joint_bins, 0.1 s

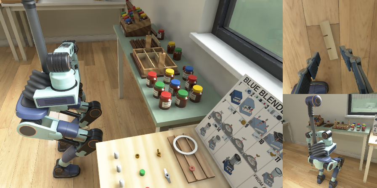R joints -88 95 0 85 47 -1 -64, 43 389 159, 0 0 -100, 97 25 0, 56. Torso joints 80. Base. Camera 263 -1040 1395, 18 78 -60, 98 -19 4

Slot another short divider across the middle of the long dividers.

128 128 128 128 128 128 128 104 122 128 128 128
